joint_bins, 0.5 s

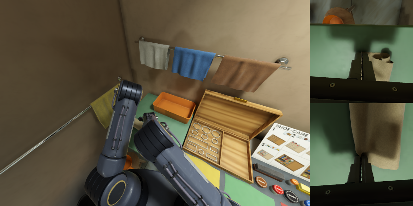R joints -68 77 -40 83 37 48 -50, 399 149 14, 0 1 -100, 95 -31 0, 2. L joints -13 57 -55 93 -141 -43 22, 476 368 14, 1 0 -100, 95 -31 1, 2. Torso joints 580. Base. Head 15 45. Camera 51 23 736, 68 18 -71, 26 -97 0

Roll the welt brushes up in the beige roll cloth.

127 124 127 129 126 131 129 7 125 126 125 127 125 122 130 7 128 128 128 128 128 128
